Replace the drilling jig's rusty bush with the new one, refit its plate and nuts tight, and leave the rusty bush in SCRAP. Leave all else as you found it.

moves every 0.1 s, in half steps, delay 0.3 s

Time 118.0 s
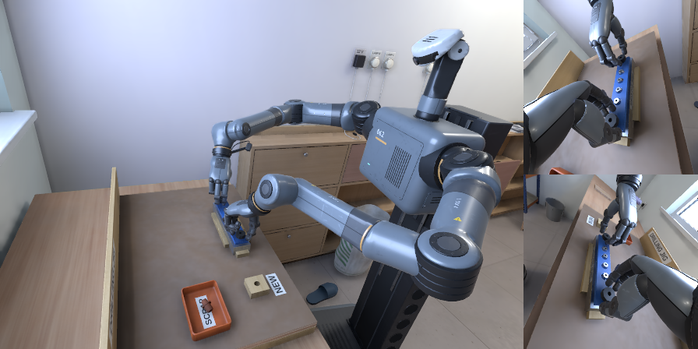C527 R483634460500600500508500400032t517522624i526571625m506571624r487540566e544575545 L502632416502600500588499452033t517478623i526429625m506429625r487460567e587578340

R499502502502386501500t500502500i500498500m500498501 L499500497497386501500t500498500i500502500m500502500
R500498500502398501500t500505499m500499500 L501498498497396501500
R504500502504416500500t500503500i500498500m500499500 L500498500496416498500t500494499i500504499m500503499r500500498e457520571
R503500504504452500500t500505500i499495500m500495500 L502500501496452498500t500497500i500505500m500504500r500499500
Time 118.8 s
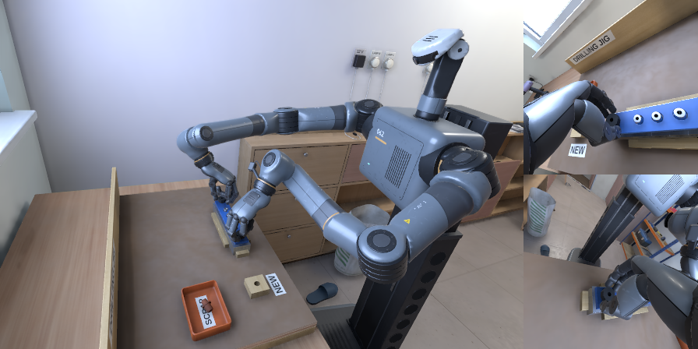C527 R483633460501600499599499485027t517525624i525568625m506569625r487540566e531574505 L501632416500600501567500574026t517474623i525432624m506432624r487460566e574594362

R500500500502506501500t501506499i500499499m500501499r500500497 L502500501500506500500t501493499i500502499
R500498500500534500500i500498500 L502498501500534500500t500496499i500502500m500501499r500500497
R502498501500566500500t500505499m500499500r500500497e505504569 L500498500501566498500t500498500r500500497
R502498501500592500500i500497499r500500497 L500500500501592498500t500497499r500500497
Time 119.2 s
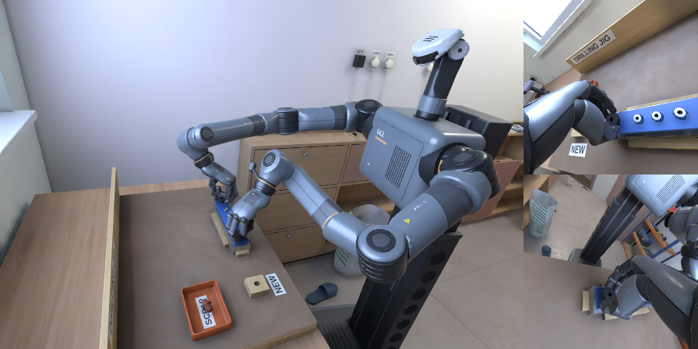C527 R483634460500600500599500485023t517526624i525565624m506566624r487540566e531574505 L501632416500600500567500574023t517473623i525434624m506434624r487460565e573594362

R502498501500608500500t501506499i500496499m500498500 L502500501502608501500t500496499r500500497e552462423
R500498500498616499500t501507499m500498499r500500497 L503500499502616501500t500494498i500502499m500502499r500500497
R500498500498614499500t502508498i500495499m500497499e547490615 L503500499503616499500t500493498i500503499
R500498500498604499500t502509498r500501497 L500500500504606500500m500503499r500499497e519444465
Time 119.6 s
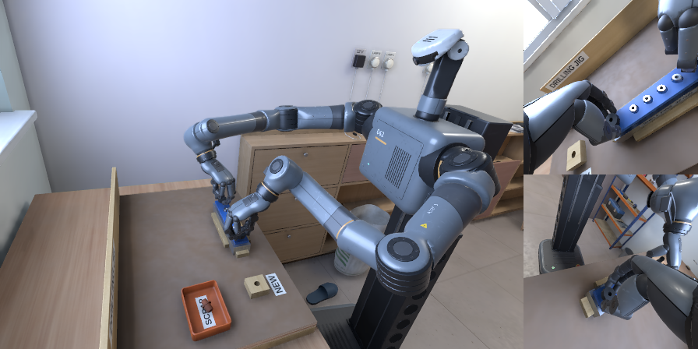C527 R483634460500600501576501435022t516527623i525566624m506566624r487540562e533575518 L501632416501600499596499528022t517473623i525434624m506434624r487460562e579591352

R500498500497594501500t502509498i500494499m500497499 L498500499504594500500t500493499i500505499m500505499
R500498500499588502500t501510498i499493499m500496499r500501498 L498498499503588499500
R500500500500584500500i499493498r500501498 L498500499502582501500r500499499
R501500498498580499500e526510530 L498500499502580501500
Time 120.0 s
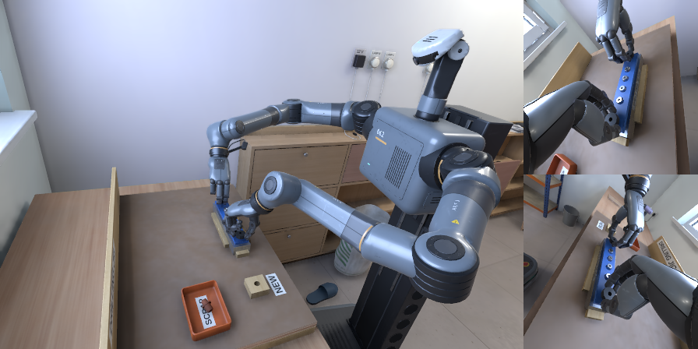C527 R483634460501600501505501400021t517528623i525566625m506565624r487541559e541574541 L501632415501600499586498449021t517472622i525434624m506434623r487459558e587580341

R501500498497584501500r500501499e527560517 L498500499503586499500
R501500498500594500500e525594499 L498500499503594499500
R499500502500604500500 L498500499501602498500
R497502501500610500500 L498502499501608498500
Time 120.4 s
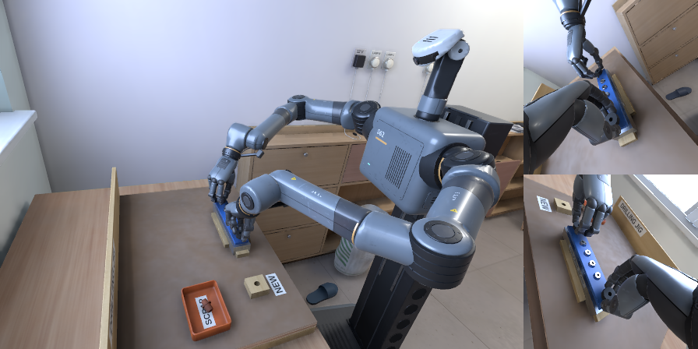C527 R483634460500600501445501416021t516528623i525565625m506565624r487542556e548572551 L501632415500600499539499408021t517472623i525435624m506435624r487458557e583574342

R497502501500612500500 L499502502501610498500
R499500502500600500500t503510497m500496498 L499502502501600498500e438484597
R499500502502578501500 L499500502501578498500
R499500502503544499500 L499500502499542497500
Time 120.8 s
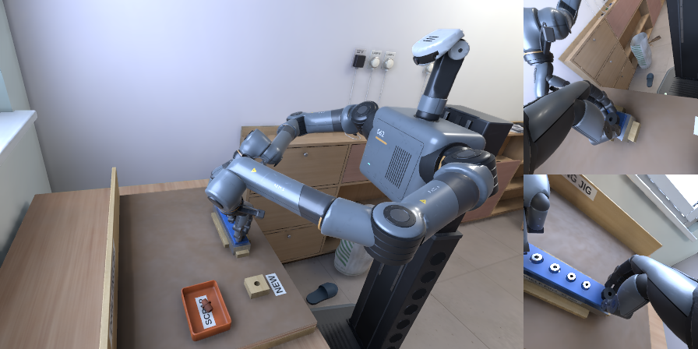C527 R483634459501600500402500479021t516528624i525565624m506565624r486543556e550588547 L501632415500600500463500407021t517472623i525435624m506435624r487458557e570576356

R500500500
L501500503498502499500
hold
Rt501507498i500496499m500498499 Lt500495499i500503500m500502500
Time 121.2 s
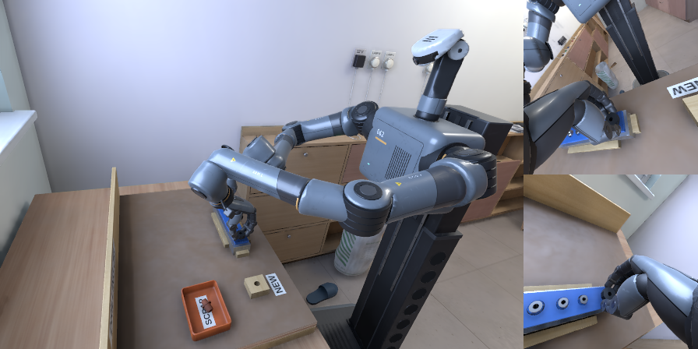C527 R483634459500600500403500526021t517528623i525565624m506564624r486543556e546595536 L501632415501600500425501433021t517472623i525435624m506435624r487458557e561574371

Rt500502500i500499500m500499500 Lt500499500i500501500m500501500
Rt500499500i500501500m500501500 Lt500501500i500499500m500499500
Rt500499500i500502500m500502500 Lt500501500i500498500m500498500
R500500500500488500500t500498500i500502500m500502500 L500502500500490500500t500502500i500497500m500497500
R500500500500458500500t500498500i500503500m500503500 L500502500500460500500t500502500i500497500m500497500
R499500502500428500500t500497500i500503500m500503500 L500500500500428500500t500502500e537504427
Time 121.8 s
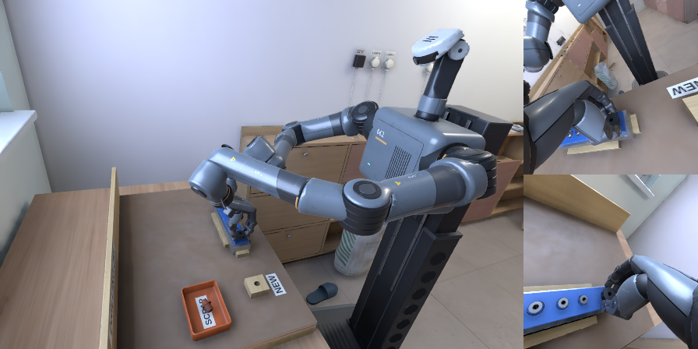C527 R483634459500600500403500526023t516526623i525566625m506565624r486543556e546595535 L501632416501600500425500434023t518474623i525434624m506435624r487458557e561574372

R502498501500404500500t500497500 L503498499499402502500m500498500
R503496499499392502500t500498500e522450561 L503498499499390502500i500499500m500498500r500501504
R503498499497396501500i500501500m500501500r500499504 L503498499500396500500t500501500i500499500r500501505
R500498500497402501500i500501500m500501501r500497506e499438526 L503498499500404500500i500498500r500501505
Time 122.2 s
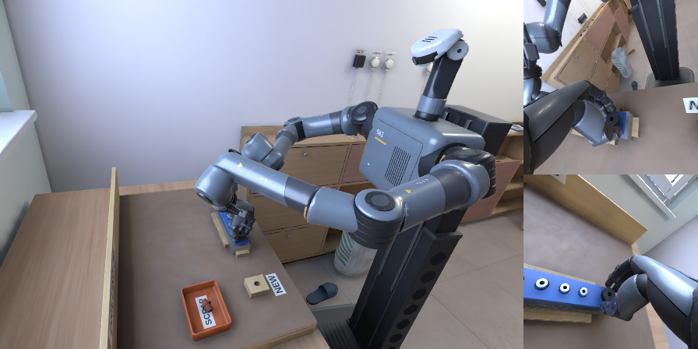C527 R483634460501600501401501487029t516523623i526569625m506569624r486543556e548593542 L501632416500600499456499410028t518476623i526431624m506432624r487458557e565575364

R497498501497408501500i500501500m500502501r500497507 L500500500500410500500t499501500m500499500r500501505
R496498503500416500500r500499506 L500500500502414501500r500501505
R499498502500418500500r500500504 L502500501501416503500e535506473
R501496498498414499500r500501503 L503500504499416502500t500501500e533556487
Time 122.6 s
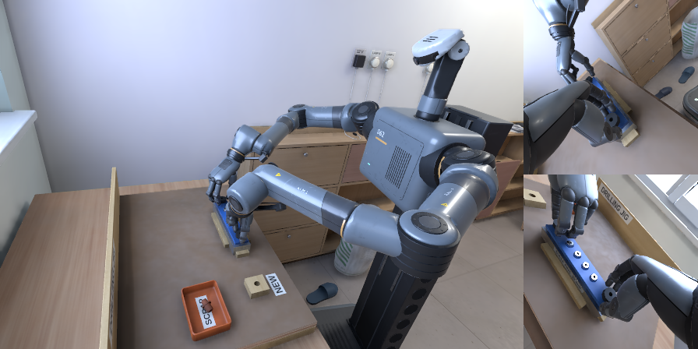C527 R483634460500600501438501422032t516522623i526571625m506570624r487541561e550581551 L501632415501600498531498405031t517477623i526429625m506430624r487459562e578573346

R501498498498408499500 L501498503499410502500e521574503
R500500500500402500500r500500501 L498498499499402502500
R498500499500394500500 L498500499499394502500
R500502500502384501500 L498500499497386501500
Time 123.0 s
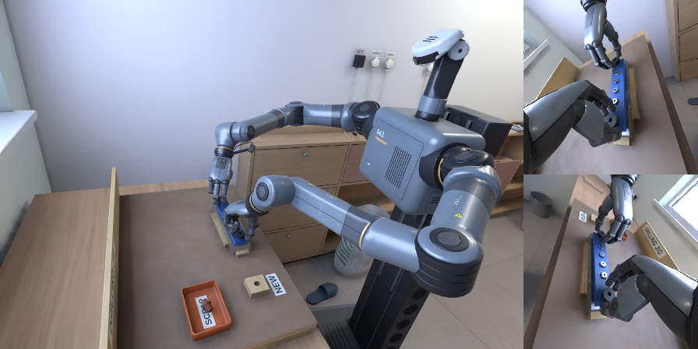C527 R483634460500600500498500400033t516522623i526571625m506571625r487540566e545577547 L502632416502600499582498443032t517477623i526429625m506429624r487460566e586576340

R501502498502382501500e458480376 L498500499497382501500
R500500500502390501500t501502500i500499500m500499500 L499500497497388501500t500499500
R500498500502404501500t501506499i500497499m500497499r500500499 L501500498496404498500t500495500i500502500m500501500r500500499e451526574
R502500501504430500500t500504500i500496500m500495500r500500501 L502498501496432498500t500496500i500504500m500503500r500500501
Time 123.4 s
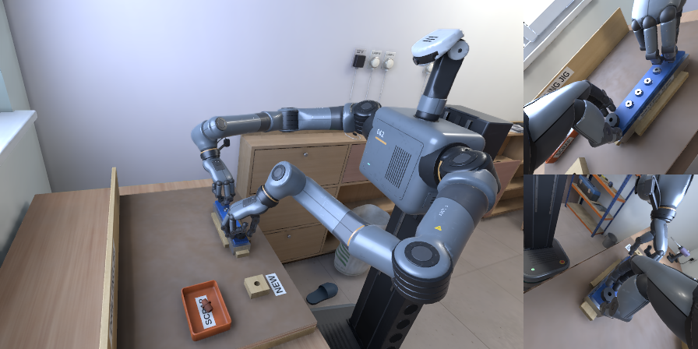C527 R483634460500600499572500430033t516522623i526571625m506571625r487540567e536579527 L501632416501600501598499521032t517478623i526429625m506429624r487460566e583588347

R501498503504468500500t500504500i500496500m500495500r500500501 L502498501496466500500t500496500i500504500m500504500
R501500503502492501500t500498500m500496500r500500501 Lt500496500i500505500m500504500r500500501
Rt500499500i500501500m500500499 L500500500498500499500t500501500i500504500m500504500
Rt500504499i500499499m500499499r500500499 L500500500t500499500i500501500m500499500
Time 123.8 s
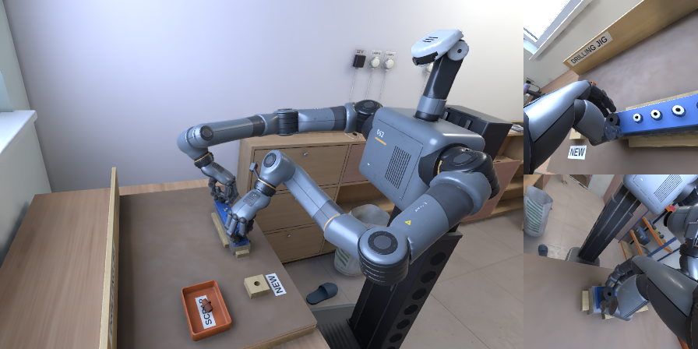C527 R483634460501600499599499485026t517525623i525568624m506568624r487540567e531575506 L501632416500600500568499574027t517474623i526431625m506431624r487460566e574594361

R500500500502502501500t501510498i500497499m500497499r500500497 Lt500495499i500501500m500500499r500500498
R500500500502516501500t501511498i500496499m500496499 L500500500500516500500t501491498i500503499m500502499r500500497
R500498500500546500500r500500497 L500500500500548500500t501493499m500502500
R502498501500578500500i500496500m500496499r500500497e509508579 L501500498503578499500t501492499i500504499m500503500r500500497e536474433
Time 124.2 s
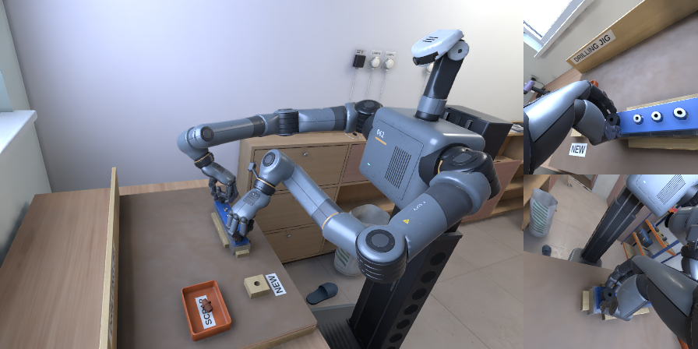C527 R483634460500600500599500486024t517526623i525567624m506566624r487540567e531575505 L501632416500600500566500575024t517474624i525434625m506433624r487460567e573595363

R502498501500600500500r500500497 L503500499503600499500t501491498i500504499m500503499r500500497
R500498500498612499500t501509498m500495499r500500497 L503500499502612501500t500490497m500504499r500500497
R500498500498616499500i500495499r500500497e544504621 L500500500502618501500r500500497e548454437
R500498500498610499500 L500500500502612501500r500500497
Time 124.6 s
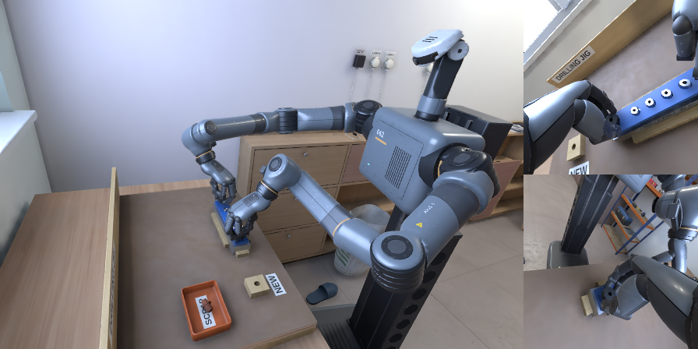C527 R483634460499600501584501446021t516528623i525566624m506565624r487540563e532576514 L501632416501600500591499540021t517472624i525435624m506434624r487460563e577592355

R500500500498602499500m500495498r500501497 L501500498504602500500e512440470
R500500500497594501500 L498500499504592500500r500499498
R500500500499588502500 L498502499502586501500
R500500500500584500500r500501499 L498502499502584501500
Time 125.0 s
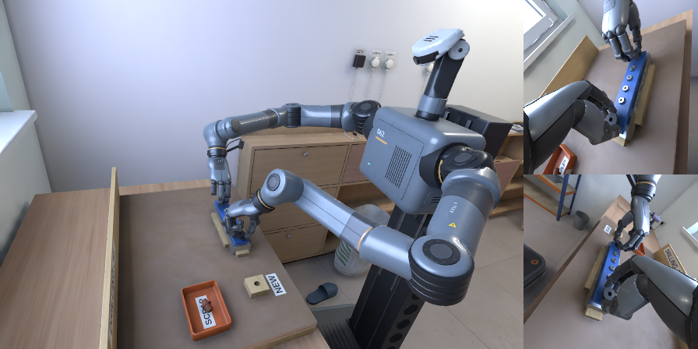C527 R483634460500600501515501401021t516528623i525566625m506565624r487540559e541577539 L501632416501600499591499458021t517472623i525435624m506434624r487460560e587583342

R501500498498582499500e527536522 L498502499501586498500r500499499
R501500498498590499500e532586507 L498502499501592498500
R500500500500598500500 L497502501503598499500
R497502501500606500500 L497502501503606499500t500491498r500499499
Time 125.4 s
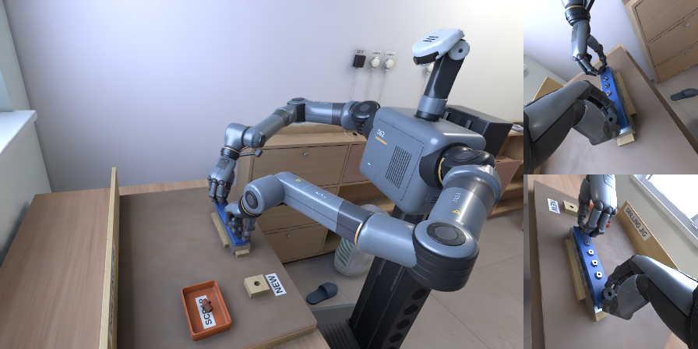C527 R483634460500600501452501413021t516528623i525565625m506565624r487542557e548574550 L501632415500600499547499412020t517472623i525435624m506435624r487459558e584574342

R497502501500614500500 L497502501503614499500
R497502501502606501500 L499502502501606498500e433488599
R499502502502592501500 L499502502501592498500
R499500502503560499500t503510498r500501499e479514450 L499502502501560498500
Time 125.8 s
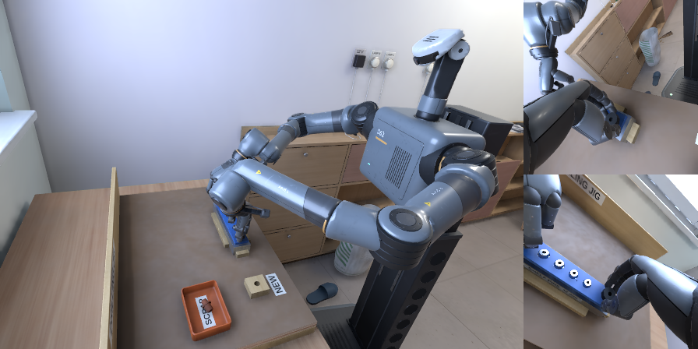C527 R483634459501600499405501469021t516528623i525565625m506565624r487542557e551589548 L501632415500600500473500404020t517471623i525435624m506435624r487458557e572576354

R499500502503526499500 L501500503500526500500
hold
L501502503t499492498
Rt501509498 Lt499495499i500502499m500502499
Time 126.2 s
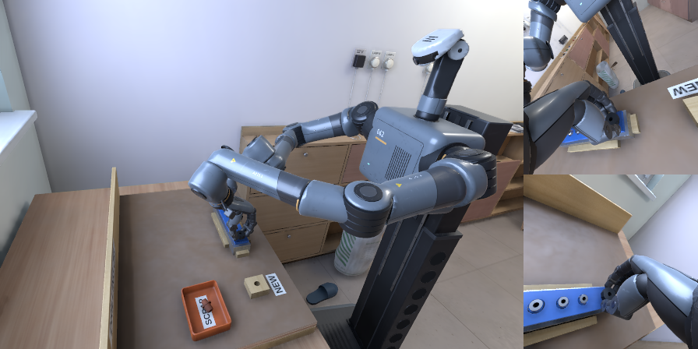C527 R483634459500600500403500525021t517527623i525565624m506564624r486543557e547597536 L501632415501600500426501433020t517471623i525435624m506435624r486457557e561575371

Rt500504499i500498499m500498499 Lt500498500i500501500m500501500
Rt500499500i500501500m500501500 Lt501500500i500499500m500499500
Rt500499500i500501500 Lt500501500i500499500
R500502500500498500500t500498500i500502500m500502500 L499502502498498499500t500501500i500498500m500498500
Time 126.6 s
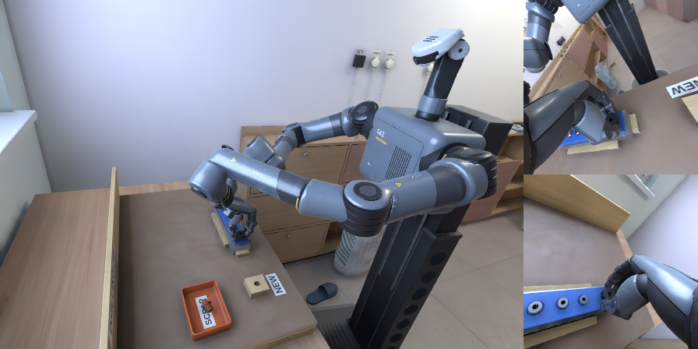C527 R483634459500600500403500526022t517527623i525565624m506564624r486543556e547597535 L501632415500600500425500434022t517473623i525434624m506434624r486457557e561574372

R500500500500476500500t500498500i500502500m500503500 L499502502498476499500t500502500i500497500m500497500
R500500500500442500500t500497500i500504500m500504500 L499500502500444500500t500503500i500497500m500497500e527504444
R500498500500414500500t500497500 L502498501500414500500
R503498499500396500500e524452567 L503498499499394502500i500498500m500498500r500500501e563498397
R503496499499392502500t500499500i500501500m500502500r500498504 L503498499499392502500r500501504
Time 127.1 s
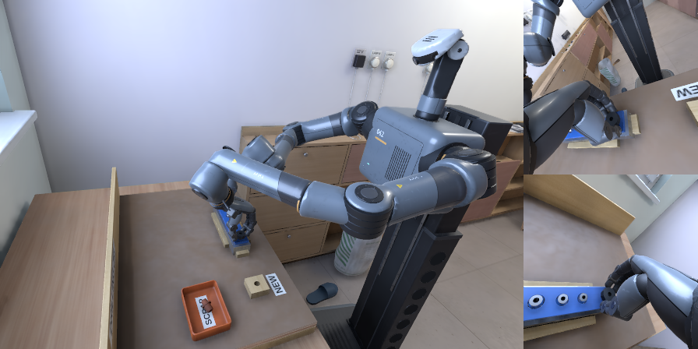C527 R483634459500600500401500512027t517524623i525567624m506567624r486543556e547596537 L501632416501600499435500424026t517475623i525432624m506432624r486457557e562575370

R502496501497398501500i500501500r500497506e504438537 L503498499502400501500r500501505
R499498502497406501500r500498507 L500500500502408501500t500501500r500501505
R497498501498412499500t500501500m500501501r500499506 L500500500500412500500r500501505
R497498501500416500500r500500505 L502500501500416500500i500499500r500501505
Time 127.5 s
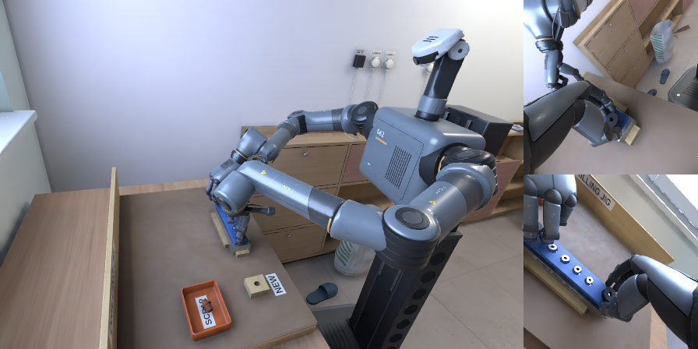C527 R484634459500600501419501441032t517522623i526570624m506570624r487542558e551587550 L501632416501600499505499400031t517477623i526430624m506430624r487458559e574574351

R498496499500416500500 L501498503499416502500m500499500e534534481
R501498498498412499500 L501500503499412502500e532576493
R501498498498406499500 L500500500499406502500
R500500500500398500500 L498498499499398502500
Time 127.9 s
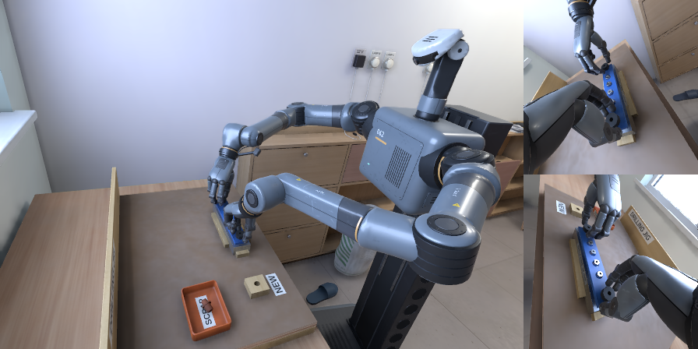C527 R483634460500600501473501404032t517522623i526571624m506571625r487540566e548578550 L501632416502600499565498424032t517477623i526429624m506429624r487459565e583570341

R500500500500388500500 L498498499497388501500
R501502498500384500500e454480383 L498500499497384501500
R501500498502386501500t500502500i500498500m500498500 L498500499497384501500t500498500i500501500m500501500
R500498500504398502500t500503500i500499500m500498499 L501500498497396501500
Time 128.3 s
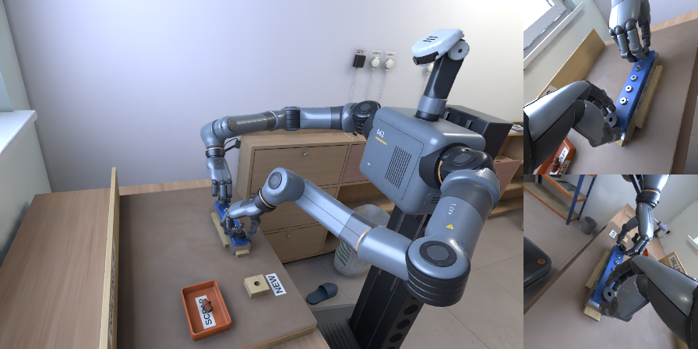C527 R483634460500600500545500411032t517523623i526571624m506571625r487540567e540580536 L501632416502600500599498488032t517477623i526428624m506429624r487459566e586584343

R500500500504414502500t500501500m500498500 L501498498496414500500t500494499i500502500m500502500r500500498
R499500502502448501500t500504500i500496500m500495500 L502498501496450498500t500497500i500503500m500503500r500500501
L502498501498482499500t500497500i500504500m500504500r500500501
R501500503t500504500i500496500m500495500 Lt500503500i500504500m500504500
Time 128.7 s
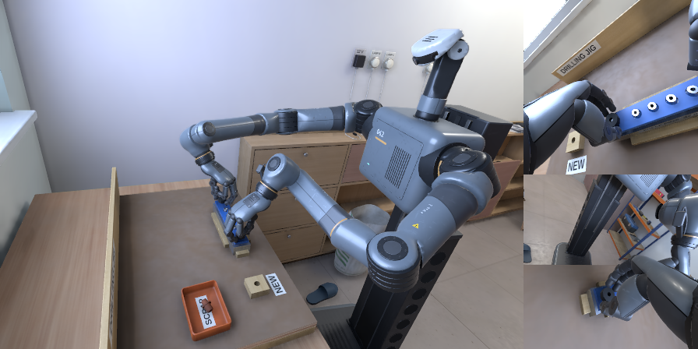C527 R483634459500600499596499471029t517524623i526570624m506570624r487540567e532576511 L501632415500600501577499564030t517476623i526429624m506429624r487459566e577594357

Rt500501500i500501500m500499500 L500500500498500499500t500503500i500504500m500504500
Rt500505499i500499500m500499499r500500499 Lt500499500i500499500m500499500
R499500502502504501500t501510498i500497499m500497498r500500497 L500500500500506500500t500493499i500501499m500500499r500500498
R501500503502532501500t501510497i500496499m500496498 L502500501500532500500t501489498i500503499m500502499r500500497e513486468
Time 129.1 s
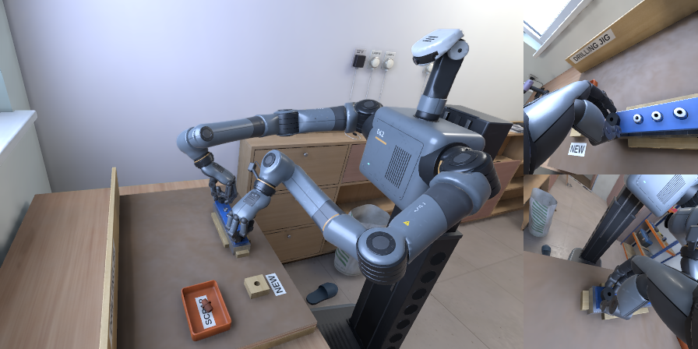C527 R483634460500600499599500486024t517526624i525567625m506565625r487540567e531575504 L501632416500600500566500575025t517475623i525433624m506434624r487459567e574596363

R502500501500564500500t501511498i500495499m500494499r500500497e503508563 L503500499500562500500
R502498501500590500500t502510498r500500497 L501500498500590500500t501491498r500500497
R502498501500608500500r500500497 L500500500502608501500t500491498m500503499r500500497
R502498501498614499500m500495498r500500497e539510623 L501500498503616499500i500503499e549456430
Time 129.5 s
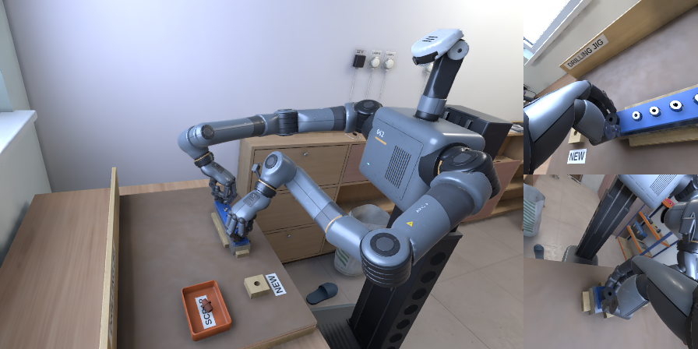C527 R483634460500600500595500469022t516527623i525566624m506565624r487540564e532576507 L501632416501600500578500563022t517472623i525434624m506434623r487459565e575595360

R502498501498616499500r500500497 L501500498503616499500r500500497
R502500501498606499500 L500500500502606501500t500491498i500504499e520444463
R502498501496596498500r500501498 L500500500504596502500r500500497
R500500500497590501500 L499500497504590500500r500499497
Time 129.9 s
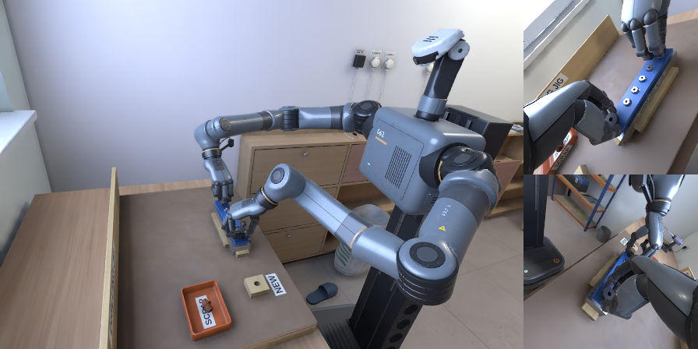C527 R483634460500600502544502410021t517528624i525566625m506565625r487540560e537578530 L501632416502600499599498487021t517472623i525434624m506435623r487459562e585587345

R501500498499588502500 L499500497503588499500
R503500499498586499500r500501499e532526531 L498502499500586500500
R501500498498590499500e532568513 L497502501502590501500m500504499r500499499
R501500498499596502500 L497500501503596499500
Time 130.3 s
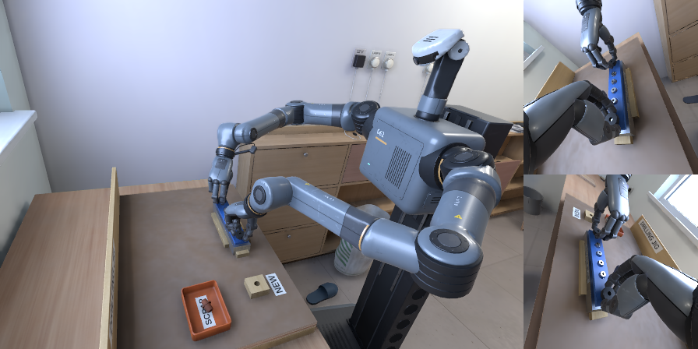C527 R483634460500600501473501404021t517528624i525566625m506565624r487541558e546576548 L501632415501600499565499424021t517471623i525434624m506434623r487459558e586576340

R501500498499602502500 L497500501503602499500
R499502497500610500500 L497502501503612499500
R498502499500610500500 L499502502501610498500e430494600
R498500499499600502500 L499502502501598498500e438480597
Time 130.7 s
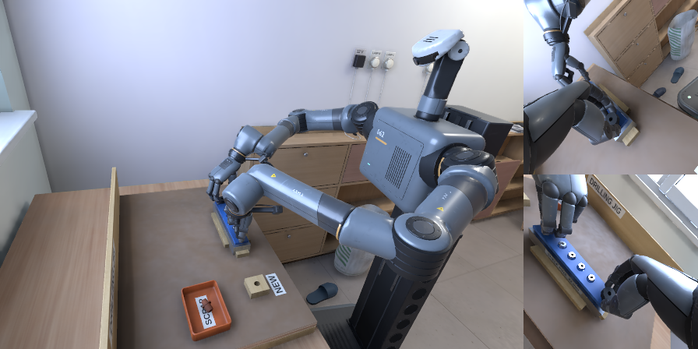C527 R483634460501600501417501444021t517528623i525566625m506565625r487542557e551586551 L501632415500600499502499400021t517471623i525434624m506435624r486458557e577576348

R498500499501574503500 L499500502501574498500
R500500500502538501500 L501500503501540498500
hold
hold
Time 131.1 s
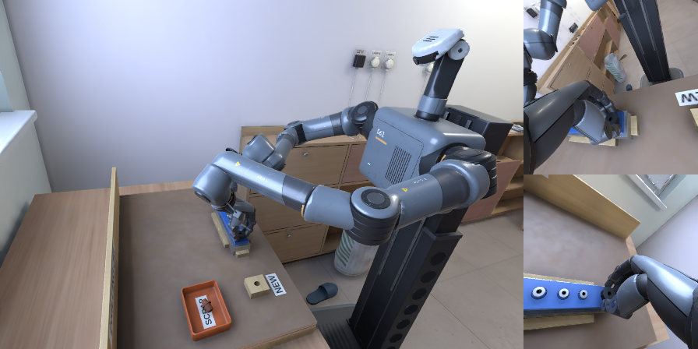C527 R483634459500600499401500516021t517527624i525566625m506564624r487542557e548596539 L501632415500600500433500426021t517471623i525434624m506435624r486458557e564575367

Rt502509498m500497499r500501499 Lt499493498i500503499m500503499
Rt501504499i500498499m500499499 Lt500497500i500501500m500501500
Rt500499500i500501500m500501500r500499500 Lt500501500i500499500m500499500
R498500499500494500500t500499500m500501500r500499501 L501500503500494500500
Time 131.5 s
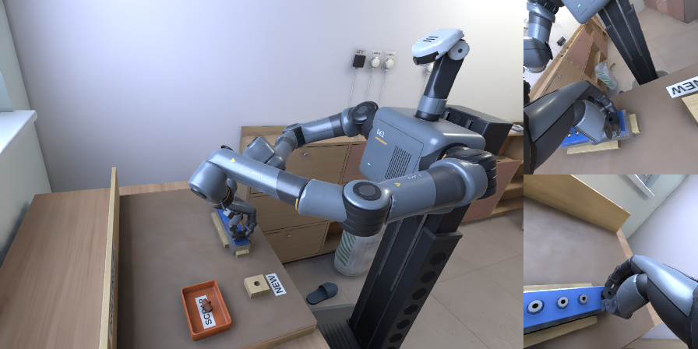C527 R483634459500600500403500526021t517527624i525566625m506564624r487542557e547597535 L501632415501600500425501434021t517472623i525435624m506435624r486458557e561574372

R498500499500466500500t500498500i500502500m500502500 L499502502499466502500t500501500i500498500m500498500
R500500500500434500500t500498500i500503500m500502500 L499502502497434501500t500501500i500497500m500497500e534504434
R502500501500408500500t500496500i500504500m500504500 L502500501498408499500t500502500i500497500m500497500
R502498501500392500500t500497500m500504500r500500501 L503498499500392500500i500498500e564498402
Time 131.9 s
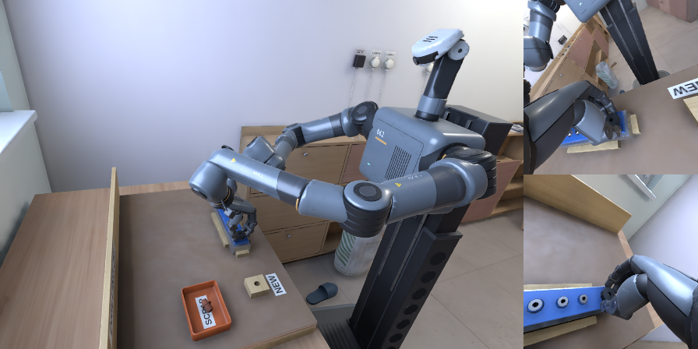C527 R483634459500600500402500520024t517525624i525567624m506566624r487542557e547597535 L501632416501600500429500430024t517474623i525434624m506434624r486458557e561575372

R502496501499388502500t500498500r500499505 L503498499501388503500i500499500
R501494498497392501500m500502500r500498506e493418532 L501498498499392502500
R500496500497400501500r500499506e478400514 L501500498500402500500t500501500m500499500r500501504
R496496503497412501500r500500505 L500500500502412501500r500501505
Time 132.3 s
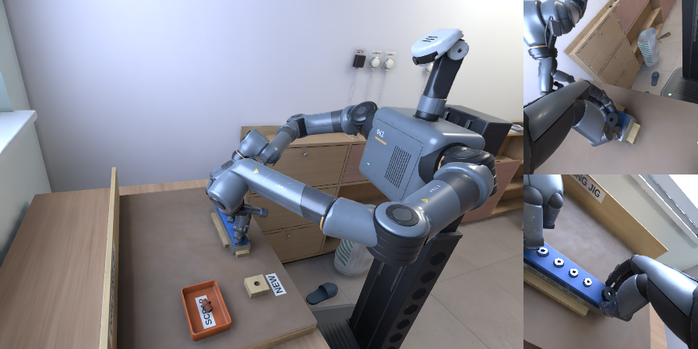C527 R483635460501600502413502451032t517522624i526571625m506570624r487542558e551590548 L501632416501600498493499400029t517476623i526430624m506431624r486458557e571575354

R496498503498416499500r500500503 L501500503501416503500i500499500r500501505e537518473
R498498499498410499500r500500502 L501500503499412502500t500501500m500499501r500501505e534568490
R499496497500406500500 L500500500499406502500r500501505
R501498498500398500500 L499498497499396502500
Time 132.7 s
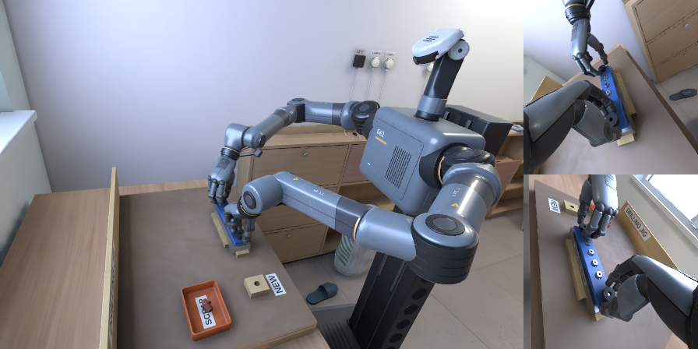C527 R483634460500600501467501406033t517522624i526571625m506571624r487540565e548575551 L501632415501600499560498420030t517477623i526430624m506430624r487459561e582571342

R500500500500388500500 L496498498499388502500
R500500500500384500500e451492384 L496500498497384501500i500499501r500500501
R500500500502384501500t500501500 L496500498496384500500m500501500
R500498500502392501500t500503500i500499500m500499500e469480379 L500500500496392500500t500499500i500499500
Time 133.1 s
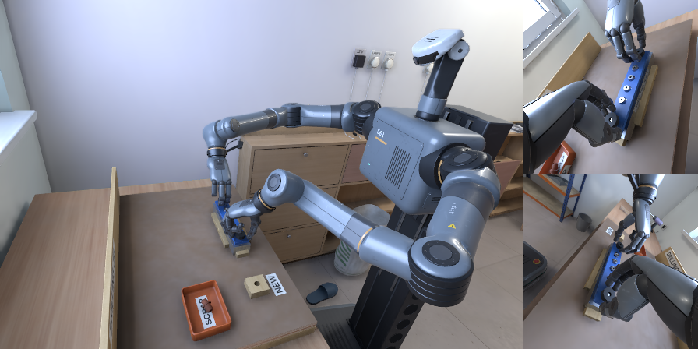C527 R483634460500600500528501404033t517522624i526571625m506571624r487540566e540577538 L501632416502600500596499471032t517477623i526429624m506429625r487460566e587583342

R503500499503406499500t501507499i500497500m500497500r500500499 L501500498497406501500t500494499i500502499m500503499r500500499
R502498501504436500500t500505500i500496500m500495500r500500501 L501498498497436501500t500498500i500504500m500503500r500500501
R501498503504474502500t500505500i500496500 L502498501496474498500t500496500m500505500
Rt500499500i500496500m500495500r500500501 L502498501t500502500i500504500m500504500r500500501
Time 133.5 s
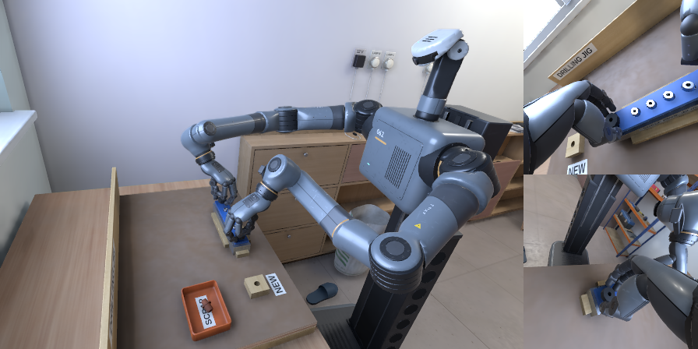C527 R483634460500600499594500467031t517523624i526571625m506571624r487540566e532575514 L501633416500600501580499560031t517477623i526428625m506430625r487460566e578593356

Rt500503499i500499500m500500499r500500499 Lt500501500m500501500
R501500498t501507498i500499499m500499499r500500497 Lt500497499m500500499r500500499
Rt501511497i500497499m500498499 Lt500493499i500503499m500502499r500500497
R500500500500522500500r500500497 L500500500500522500500t501490498i500504499m500504498
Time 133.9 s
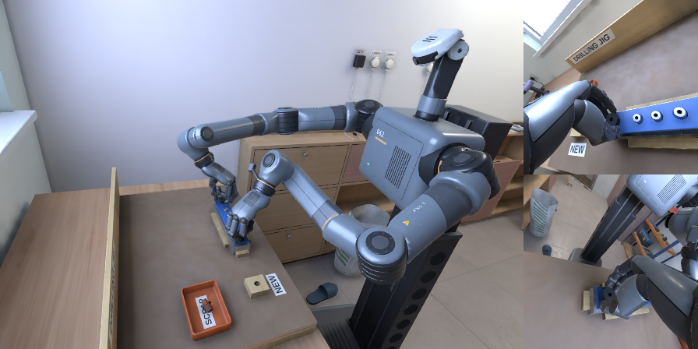C527 R483634460500600500599500486024t517525624i525566625m506565624r487540567e531574505 L501632416500600500567500575025t517475623i525433625m506434625r487460567e574596363

R502498501500554500500i500496499m500497499r500500497e503500555 L500500500500554500500t501495499i500502499m500502499r500500497
R503498499500582500500i500495499m500496499r500500497 L501500498502582501500t501494499i500503500m500502500r500500497
R503498499501604498500t501509498r500500497 L502500501502604501500t500493499m500502500r500500497e549462421
R502498501498614499500r500500497 L502500501502614501500t500492499r500500497
